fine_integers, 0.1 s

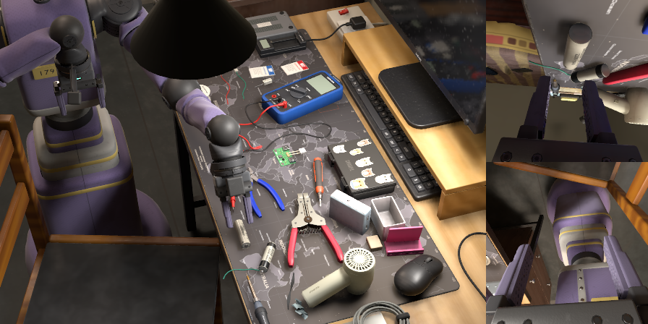R 325 36 193, 0 0 -100, 0 -100 0, 68. L 601 286 54, 61 -1 -79, 3 100 0, 30. Camera 1645 29 1241, -70 18 -69, 28 96 -3
32545,3612,19252,31396,-6,-41,6800,60137,28561,5432,351,24814,-70,3008

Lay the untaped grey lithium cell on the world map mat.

32526,3605,19262,31407,-7,-16,6800,57710,27995,8522,349,24834,-107,6800
